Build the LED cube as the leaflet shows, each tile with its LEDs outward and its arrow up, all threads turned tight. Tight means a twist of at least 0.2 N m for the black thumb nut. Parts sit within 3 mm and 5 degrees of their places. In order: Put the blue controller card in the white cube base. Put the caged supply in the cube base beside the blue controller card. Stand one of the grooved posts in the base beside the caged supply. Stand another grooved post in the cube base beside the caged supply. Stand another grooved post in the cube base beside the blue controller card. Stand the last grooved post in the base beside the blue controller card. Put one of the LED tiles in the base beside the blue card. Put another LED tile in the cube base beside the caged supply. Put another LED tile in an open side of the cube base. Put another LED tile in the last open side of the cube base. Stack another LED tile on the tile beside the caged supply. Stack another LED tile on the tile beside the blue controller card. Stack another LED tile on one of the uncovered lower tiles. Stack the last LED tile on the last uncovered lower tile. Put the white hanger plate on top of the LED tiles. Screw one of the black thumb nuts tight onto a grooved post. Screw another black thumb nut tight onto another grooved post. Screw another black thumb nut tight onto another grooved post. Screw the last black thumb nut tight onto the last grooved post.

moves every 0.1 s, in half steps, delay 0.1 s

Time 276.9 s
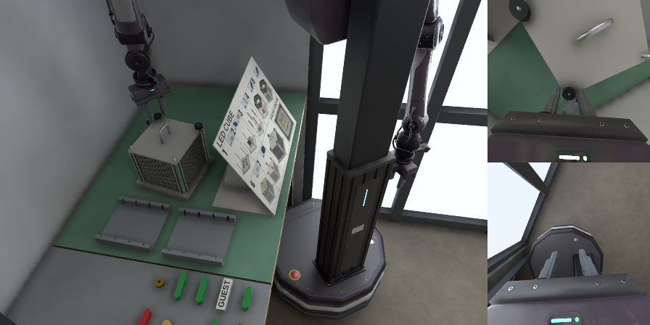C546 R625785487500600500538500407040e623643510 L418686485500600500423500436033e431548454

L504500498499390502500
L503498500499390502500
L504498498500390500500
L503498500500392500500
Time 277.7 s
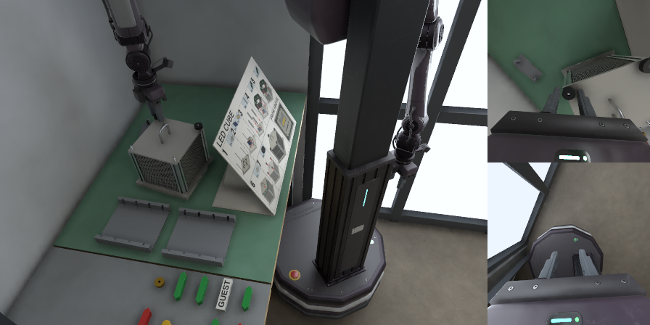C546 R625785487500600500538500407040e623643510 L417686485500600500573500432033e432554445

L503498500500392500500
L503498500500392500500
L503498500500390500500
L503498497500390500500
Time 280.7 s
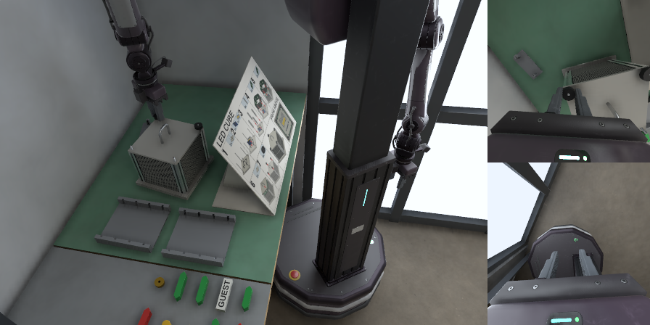C546 R625785487500600500538500407040e624643511 L418686485500600500565500424023e432554445

L501498498500610500500
L501498498500610500500e498486521
L501498498500610500500
L501498498500610500500
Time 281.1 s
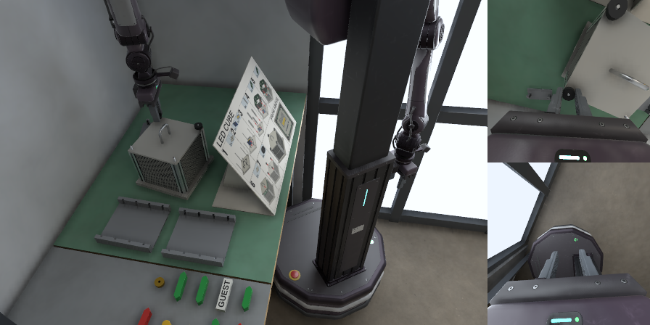C546 R625785487500600500538500407040e624643511 L418686485500600500486500401023e432552449

L501498498500610500500
L503498500500608500500
L503498500500608500500e499480538
L503498500502610501500
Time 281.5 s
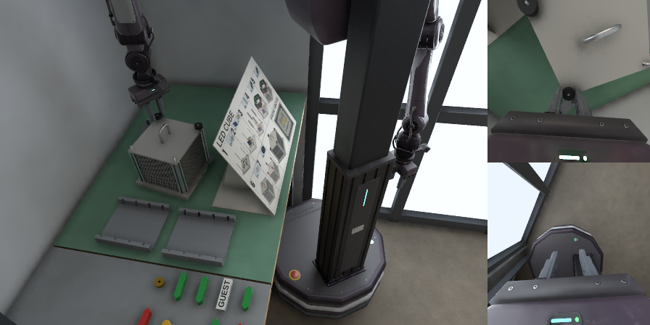C546 R625785487500600500538500407040e624643511 L418686485500600500417500444023e431549454

L503498500502610501500
L503498500500610500500
L503498500500610500500
L503498500500608500500e504486554
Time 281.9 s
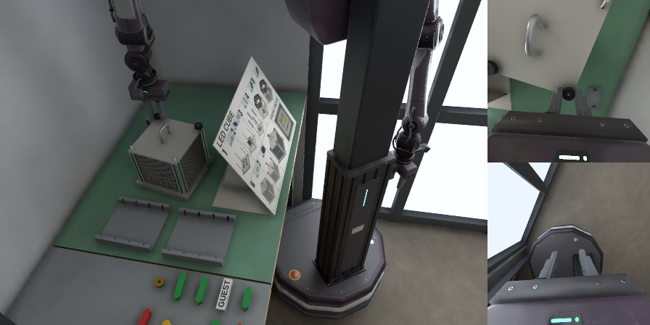C546 R625785487500600500538500407040e623643510 L418686485500600500403500525023e431545463

L503498500500608500500
L503498500500598500500
L503498500500558500500
hold
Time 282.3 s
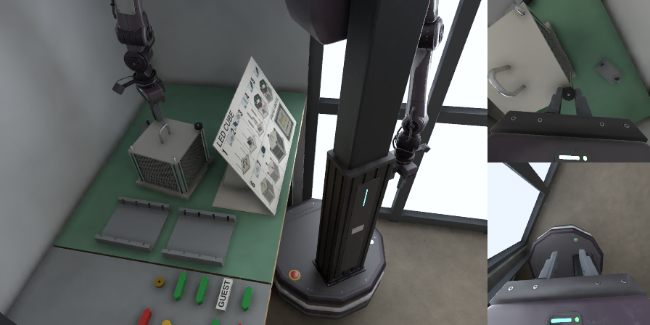C546 R625785487500600500538500407040e623643510 L417686485500600500451500587023e433543475

L504498498500502500500
hold
L503498500500500500510
hold
hold
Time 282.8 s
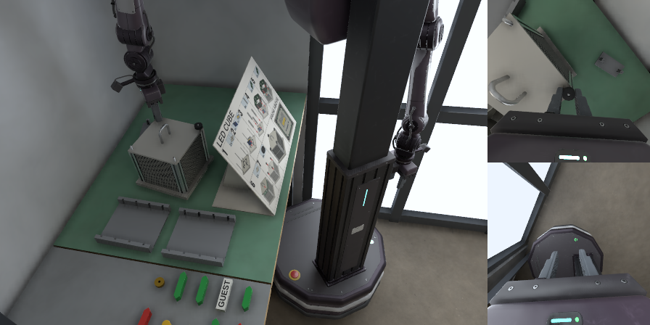C546 R625785487500600500538500407040e623643510 L417686485500600500459500591023e433542476

hold
hold
L503498497
L503498497500490500500
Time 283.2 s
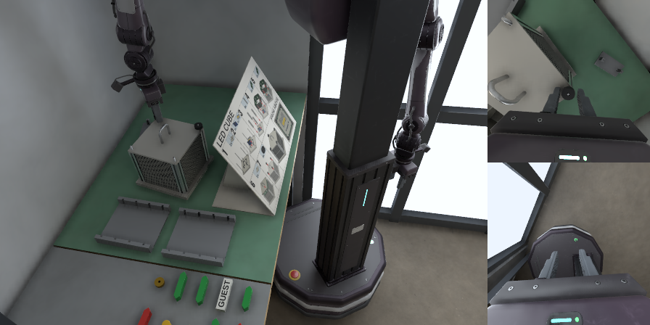C546 R625785487500600500538500407040e623643510 L418686486500600500459500591033e433542476

L503498497500448500500
L501498498500408500500e494506458
L501498498502394501500
L501498498499392502500
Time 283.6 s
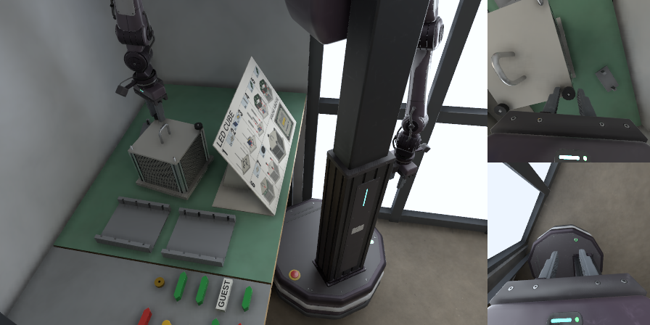C546 R625785487500600500538500407040e623643510 L418686485500600500421500562033e432543470

L504498498500390500500
L503498500500390500500
L503498500500390500500e500516463
L503498500499390502500
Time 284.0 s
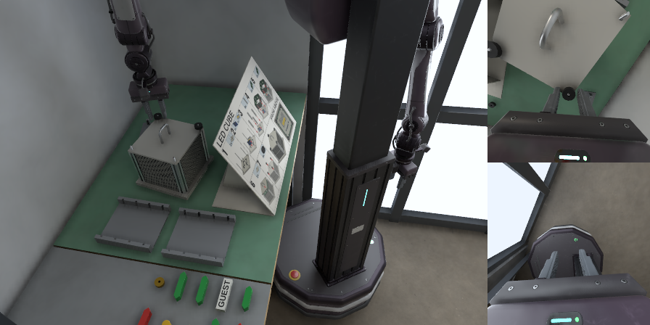C546 R625785487500600500538500407040e623643510 L418686485501600500402501482033e431546459

L504498498499390502500
L503498500500392500500
L501498498500392500500
L501498498500390500500
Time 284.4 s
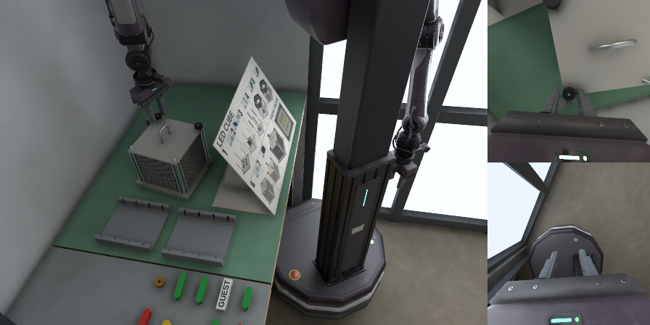C546 R625785487500600500538500407040e624643511 L418686485500600500448500415033e431550451

L503500500500390500500
L503500500499390502500
L503498500499390502500
L504498498500392500500
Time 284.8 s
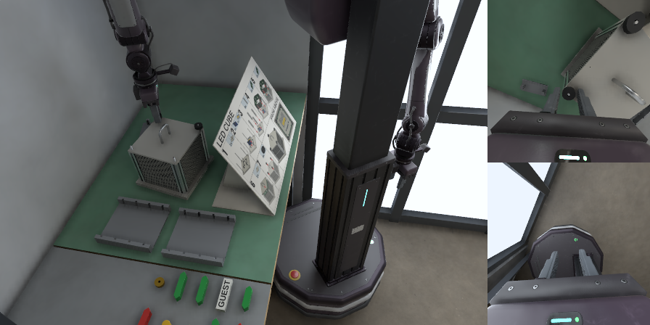C546 R625785487500600500538500407040e624643511 L418686485500600500530500405033e432554446

L504498498500392500500
L503498500500390500500
L501498498500390500500
L501498498500390500500
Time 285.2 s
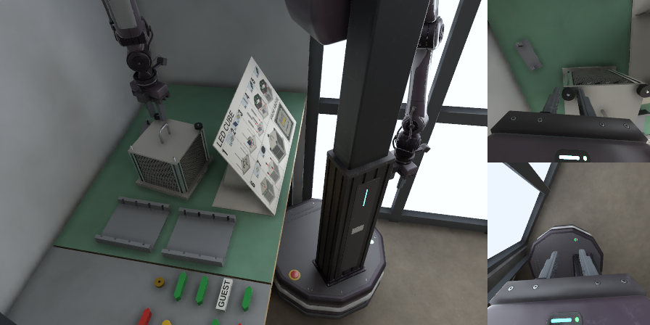C546 R625785487500600500538500407040e624643511 L418686485500600500591500459033e432556443

L503498500500390500500
L503498500500390500500
L501498498500390500500
L503498500500392500500
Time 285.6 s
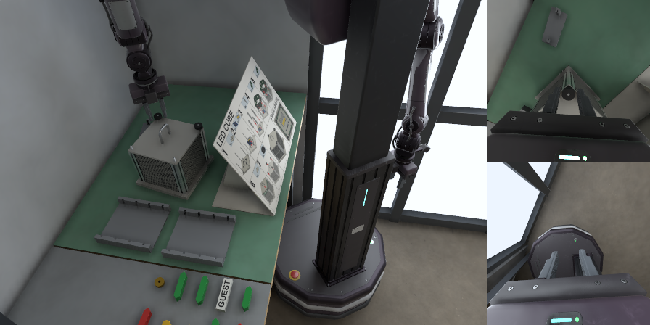C546 R625785487500600500538500407040e624643511 L418686485500600500591500541033e433557442

L504498498500390500500
L504498498500400500500
L503498500500442500500
L501498498500482500500
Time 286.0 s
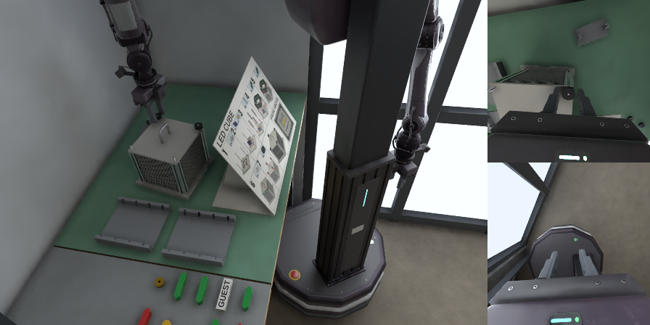C546 R625785487500600500538500407040e624643511 L418686485500600500538500592033e433558440

L501498498
hold
L503498500500502500467
hold
hold
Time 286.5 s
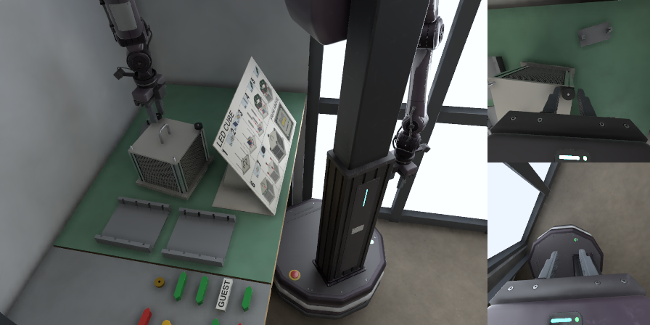C546 R625785487500600500538500407040e624643511 L418686485500600500536500593033e433558440

hold
hold
hold
L503498500500510500500
